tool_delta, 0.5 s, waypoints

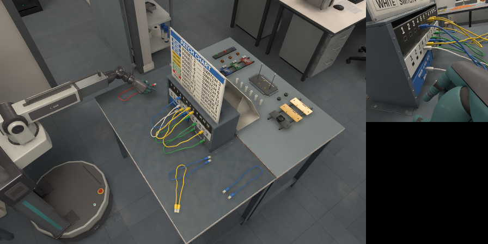R -202 1266 1218, 64 66 39, 52 1 -85, 10, tips 15 27 122, 15 68 123, 6 36 87, -8 31 79, -18 32 70. Base. Camera 1400, 0 80 59, 100 0 0

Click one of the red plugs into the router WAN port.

R437352545498478501500t500500500i500501500m500500500r500500500l501500500 B500500500
